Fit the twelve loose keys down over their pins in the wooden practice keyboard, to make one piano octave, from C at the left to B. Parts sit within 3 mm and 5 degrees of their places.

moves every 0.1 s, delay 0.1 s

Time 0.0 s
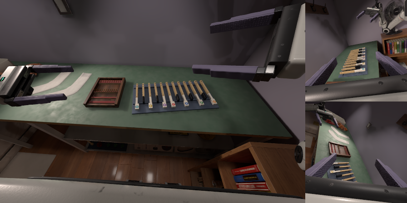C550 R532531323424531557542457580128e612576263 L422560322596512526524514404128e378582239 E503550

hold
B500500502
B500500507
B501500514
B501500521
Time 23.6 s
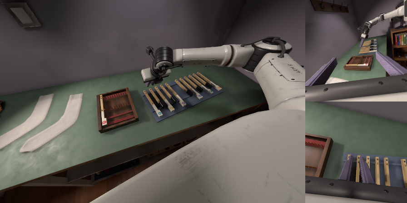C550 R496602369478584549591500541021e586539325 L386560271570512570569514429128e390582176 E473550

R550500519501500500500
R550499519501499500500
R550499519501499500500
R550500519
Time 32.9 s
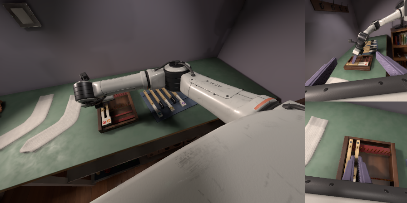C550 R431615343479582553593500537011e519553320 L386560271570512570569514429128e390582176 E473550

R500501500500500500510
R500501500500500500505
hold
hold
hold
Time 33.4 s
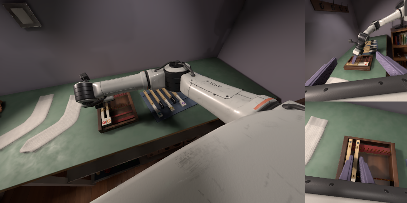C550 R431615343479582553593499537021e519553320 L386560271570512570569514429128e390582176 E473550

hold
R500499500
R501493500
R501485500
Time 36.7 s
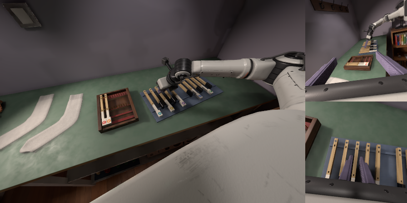C550 R511614365477587544589500546021e599545318 L386560271570512570569514429128e390582176 E473550

R500507500
R500504500
hold
hold
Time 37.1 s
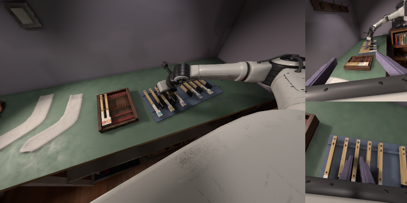C550 R511618365477587544589500546021e598547318 L386560271570512570569514429128e390582176 E473550

R500500500500500500479
hold
hold
hold
hold
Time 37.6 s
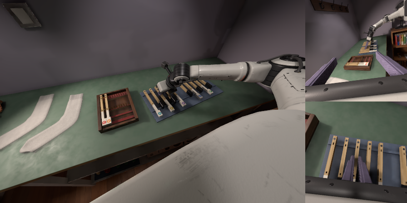C550 R511618365477587544589500546011e598547318 L386560271570512570569514429128e390582176 E473550

hold
R500493500
R500484500
R500472500
R496463499
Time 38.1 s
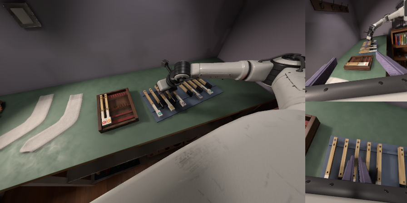C550 R511615365477587544589500546011e599546317 L386560271570512570569514429128e390582176 E473550

R481466495
R464476492500501500500e468493520
R454488490500503500500
R449497488
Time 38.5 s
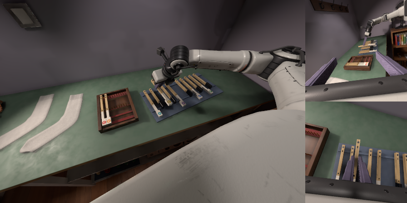C550 R502601363477587544589500546011e592542322 L386560271570512570569514429128e390582176 E473550

R448500487500502500500
R448500486
R448499487501502500500e446500510
R448499487501502501500e447498506
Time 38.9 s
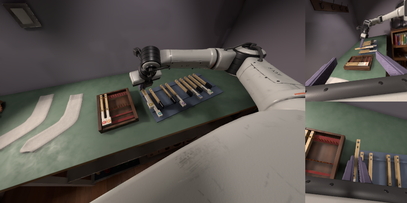C550 R480600357479587545590500543011e569544330 L387561271570512570569514429128e390582176 E473550

R448500487500501501500
R448500487500502500500
R448499487
R450501487501501501500
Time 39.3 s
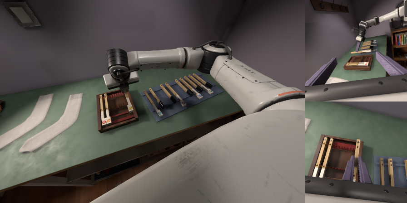C550 R456599351481587545592500540011e544543330 L386560271570512570569514429128e390582176 E473550

R459509490500501501500
R470517493500501501500
R484519496
R495516499
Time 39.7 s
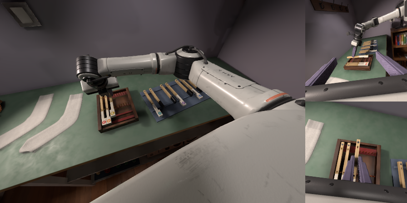C550 R438603346482587546593499538011e525545325 L387560271570512570569514429128e390582176 E473550

R500510500
hold
hold
hold
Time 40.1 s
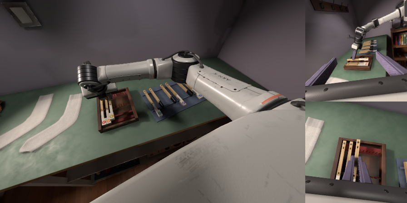C550 R437608345481587546593500538011e524547324 L386560271570512570569514429128e390582176 E473550

R501501500
R501502500
R500503500
R500504500
R500505499
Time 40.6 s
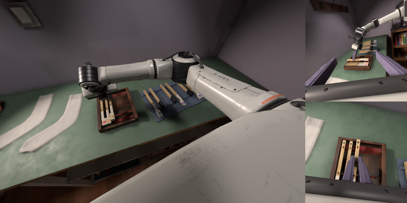C550 R437609346481587546593500538011e524547324 L386560271570512570569514429128e390582176 E473550

R500506500
R500507500
R500507500
R500507500
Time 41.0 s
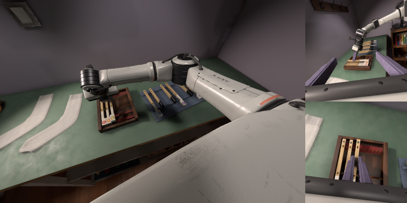C550 R437611345481587546593500538011e524549324 L386560271570512570569514429128e390582176 E473550

R500508500
R500507500
R500504500
R500502500
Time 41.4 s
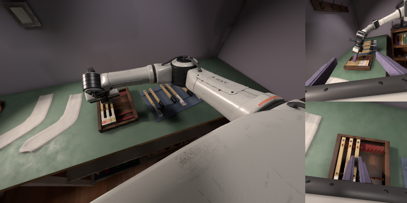C550 R437614345481587546593500538011e524550324 L386560271570512570569514429128e390582176 E473550

hold
hold
R500500500500500499510
R500500500500500499505
hold
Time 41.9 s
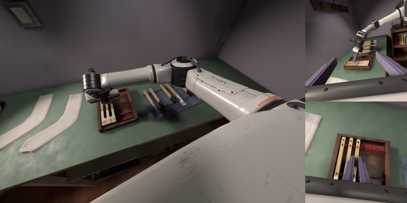C550 R437615345481587546593500538011e524551323 L386560271570512570569514429128e390582176 E473550

hold
hold
hold
R500499500
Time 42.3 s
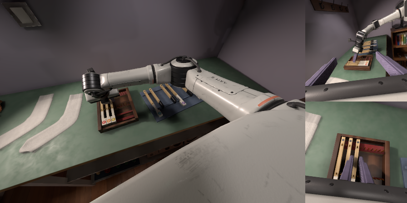C550 R437615345482587546593499538016e524551323 L386560271570512570569514429128e390582176 E473550

R500493500
R501484500
R506473502
R514466506500500500505
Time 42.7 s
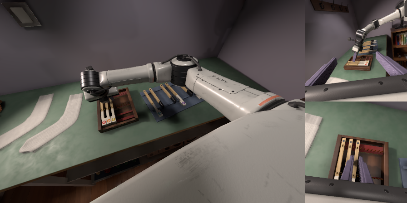C550 R437611345482587546593499538016e524549324 L386560271570512570569514429128e390582176 E473550

R530477511500500501500
R544492517501499501500
R551500519
R552501519
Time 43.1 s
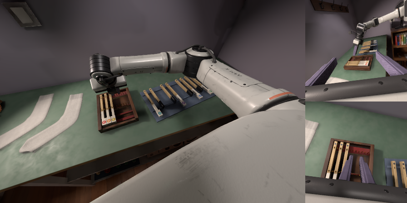C550 R449601350480586547592500539021e537544329 L386560271570512570569514429128e390582177 E473550

R551501519500499500500e553496503
R551501519501499500500
R552501519
R551501519500499500500
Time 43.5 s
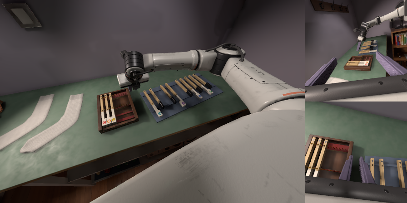C550 R472602359479585548592500540021e562545331 L386561271570512570569514429128e390582176 E473550

R551500519501499500500
R551500518501499500500
R551500519
R551500519501499500500
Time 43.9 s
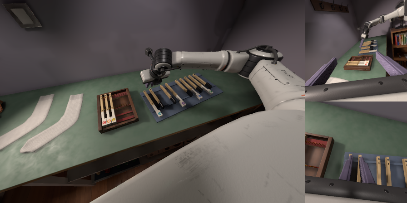C550 R495603368478585548591500542021e585544325 L386561271570512570569514429128e390582176 E473550

R551500519e541492476
R551500518e535491476
R550500519500499500500
R550500519501499500500
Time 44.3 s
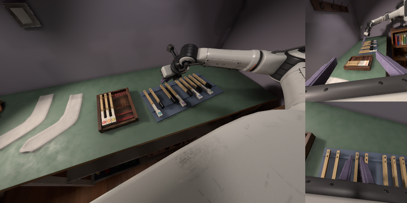C550 R518602376477584549591500543021e603541315 L386560271570512570569513429128e390582176 E473550

R551500519501499500500
R551500519501499500500
R551500519
R551500519501499500500
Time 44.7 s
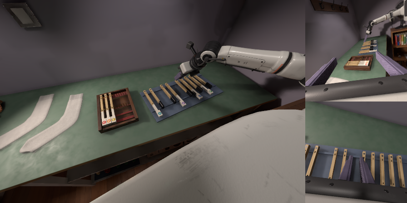C550 R540602385475583550590500544021e615539304 L386560271570512570569514429128e390582176 E473550

R551500519501499501500
R551500518501499501500
R548501517
R543504516501499500500
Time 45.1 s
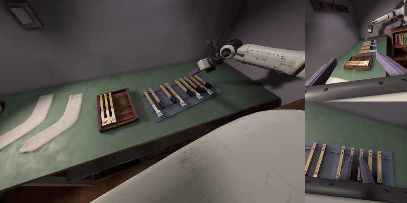C550 R563602394474582550589501546021e620537297 L386560271570512570569514429128e390582176 E473550

R528510510
R512514504
R503510501
hold
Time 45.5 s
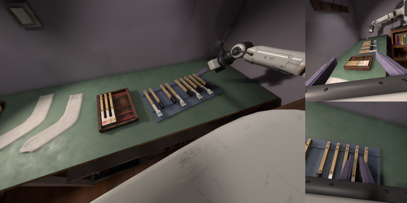C550 R576606399473582550588501547021e621537296 L386560271570512570569514429128e390582176 E473550

hold
hold
hold
R499506500
R499512500
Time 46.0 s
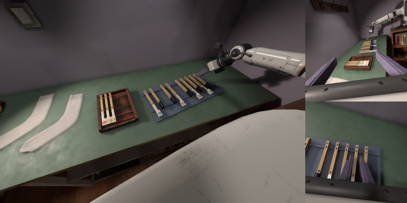C550 R576607399473582550589500546021e621537296 L386560271570512570569514429128e390582176 E473550

R500516501
R500518500
R500516500
R500512500
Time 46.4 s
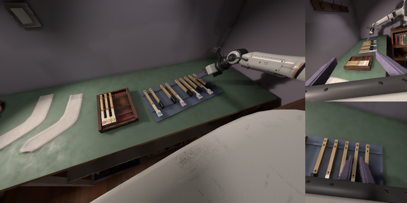C550 R576613399473582550589500546021e620538297 L386560271570512570569514429128e390582176 E473550

R500508500
hold
R500501500
R500501500500500500479
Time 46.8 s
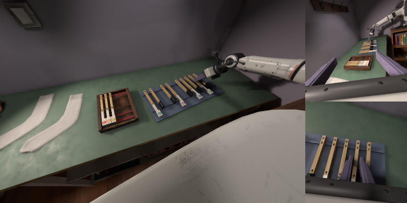C550 R576617399473582551589501546021e619539298 L386560271570512570569514429128e390582176 E473550

hold
hold
hold
hold
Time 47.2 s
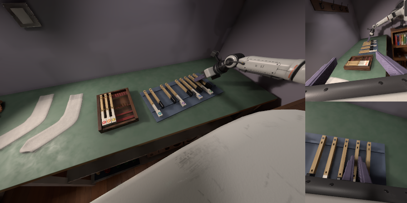C550 R576617399473582551589501546011e619539298 L386560271570512570569514429128e390582176 E473550

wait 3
R500493500
R500485500
R500472500
R497463499
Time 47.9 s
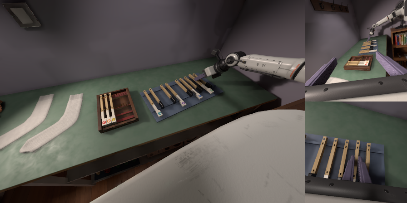C550 R576614399473582551589500546011e620539297 L386560271570512570569514429128e390582176 E473550

R482467493
R467476488500501500500
R457488484
R452496483500501500500
